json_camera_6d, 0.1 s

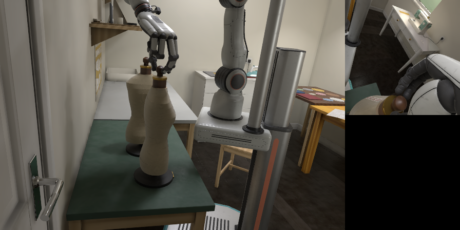R -45 -178 949, -8 94 32, 76 27 -60, 38, tips 22 37 176, 34 96 178, 9 96 178, -14 57 94, -30 55 85. Base. Camera 608, 8 -94 -32
{"arm": {"position": [-0.045, -0.178, 0.949], "rotation": [0.650, -0.192, 0.735, 0.755, 0.266, -0.599], "gripper": 0.038, "thumb": [0.022, 0.037, 0.176], "index": [0.034, 0.096, 0.178], "middle": [0.009, 0.096, 0.178], "ring": [-0.014, 0.057, 0.094], "little": [-0.030, 0.055, 0.085]}, "base": [0.000, 0.000, 0.000]}

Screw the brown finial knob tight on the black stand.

{"arm": {"position": [-0.044, -0.179, 0.950], "rotation": [0.656, -0.190, 0.730, 0.750, 0.268, -0.604], "gripper": 0.030, "thumb": [0.022, 0.041, 0.176], "index": [0.034, 0.092, 0.178], "middle": [0.009, 0.091, 0.178], "ring": [-0.014, 0.057, 0.094], "little": [-0.030, 0.056, 0.085]}, "base": [0.000, 0.000, 0.000]}
